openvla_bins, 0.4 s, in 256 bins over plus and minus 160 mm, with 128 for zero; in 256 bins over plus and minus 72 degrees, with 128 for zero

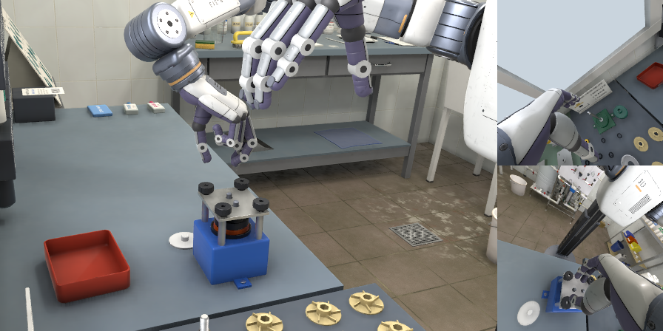R -45 -16 868, -6 92 38, 100 4 6, 31, tips 15 24 124, 24 70 125, 6 70 125, -10 40 66, -21 39 59. L 56 -72 485, -6 92 38, 92 -10 39, 96, tips 15 12 123, 21 -106 124, 4 -106 125, -13 -107 122, -28 -104 102. Base. Camera 505, 6 -92 -38

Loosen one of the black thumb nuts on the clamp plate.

116 134 125 123 197 156 84 128 128 128 128 128 128 128 128 128 128 128 128 128 128 128 128 128 128 128 128 128 255 128 128 128 128 128 128 128 128 128 128 128 128 128 128 128 128 128 128
